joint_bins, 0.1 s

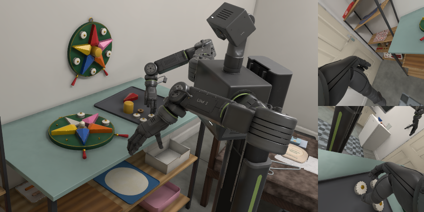R joints 85 124 -113 114 122 -68 -105, 184 -449 56, 1 0 -100, 19 98 1, 46, tips 12 10 104, 20 69 106, 5 68 106, -9 33 56, -18 33 50. L joints 134 60 -119 142 74 -73 83, 408 178 259, 0 0 -100, -100 0 0, 81, tips 13 10 103, 18 -89 104, 3 -90 105, -11 -90 102, -24 -88 86. Torso joints 702. Base. Camera 684 1003 831, -31 -84 -44, -95 30 10

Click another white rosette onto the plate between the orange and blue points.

128 128 128 128 128 128 128 147 128 128 128 128 128 128 128 128 128 128 128 128 128 128 128 128 128 128 128 128 128 128 255 128 128 128 128 128 128 128 128 128 128 128 128 128 128 128 128 128 128 128
